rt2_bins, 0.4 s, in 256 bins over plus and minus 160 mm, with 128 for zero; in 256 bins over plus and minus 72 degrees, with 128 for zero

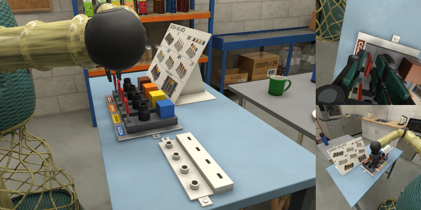R 512 -46 110, 1 0 -100, 100 4 1, 24. Base. Camera 445 -998 405, 23 88 -42, 96 -27 -4

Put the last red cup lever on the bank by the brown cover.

0 123 117 184 128 128 128 96 128 128 128
